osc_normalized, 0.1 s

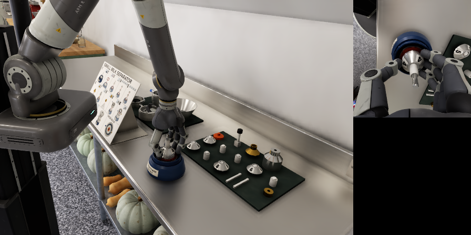R 410 163 99, 2 3 -100, 61 79 4, 54, tips 0 -37 176, 30 29 178, 0 40 178, -30 29 177. Base. Camera 489 -637 620, -6 90 -44, 99 9 6

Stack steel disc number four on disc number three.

[0.001, 0.001, 0.009, 0.000, 0.000, 0.000, 0.27, 0.000, -0.007, 0.000, 0.000, 0.016, 0.000, 0.000, 0.019, 0.000, 0.000, 0.013, 0.000, 0.000, 0.000, 0.000]
